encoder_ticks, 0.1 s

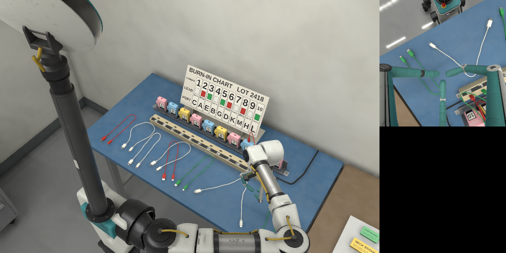R joints 93 62 -91 114 97 -89 18, 515 -288 893, -11 8 -99, 83 55 -5, 17, tips 0 -15 168, 13 7 168, -13 8 167. Torso joints 319. Base. Camera -284 -604 2300, 51 41 -75, 59 -81 -4
3102,2753,1011,3344,3146,1039,2256,17,0,-15,168,13,7,168,-13,8,167,319,0,0,2048

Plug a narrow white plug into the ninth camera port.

3089,2744,989,3377,3143,1005,2397,17,0,-15,168,13,7,168,-13,8,168,319,0,0,2048
